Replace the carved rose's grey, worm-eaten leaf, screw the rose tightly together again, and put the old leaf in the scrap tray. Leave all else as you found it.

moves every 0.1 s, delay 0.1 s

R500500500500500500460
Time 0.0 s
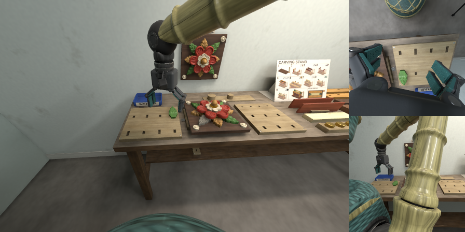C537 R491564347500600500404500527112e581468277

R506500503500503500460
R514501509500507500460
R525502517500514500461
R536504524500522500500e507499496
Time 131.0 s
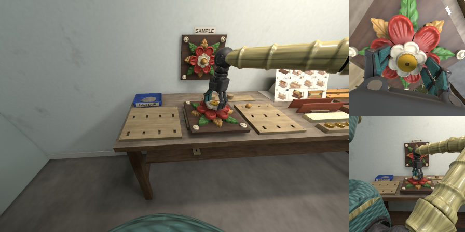C537 R553584388500600500558500419085e631513297

R500503500
R499502500
R499502500
R499503499
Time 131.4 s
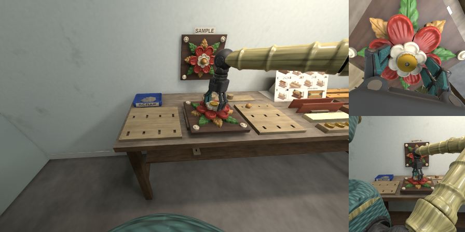C537 R553585388500600500558500419085e631514298

R500504499
R500505500
R499506500
R499504500
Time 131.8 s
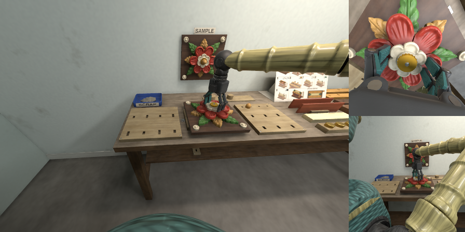C537 R553586388500600500558500419085e631514298

R500503499
hold
hold
R499501500500500500511
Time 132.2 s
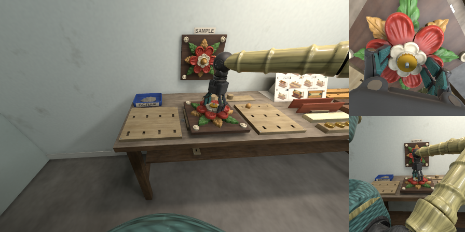C537 R553588388500600500558500419085e631514298

hold
R500500500
hold
R500498500
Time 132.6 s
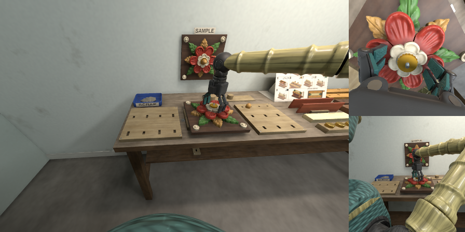C537 R553588388501600500558499419096e631514298

R499491500
R500481500
R501471500
R503467501e499491494
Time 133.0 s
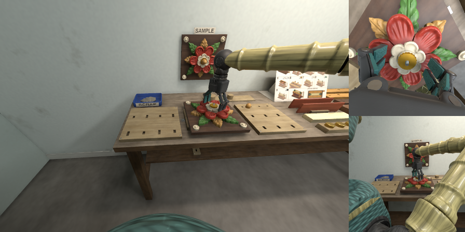C537 R554584388500600500558500418096e631513297

R510473504
R519485508
R532497513500499500500
R543507517500498500500e515515497
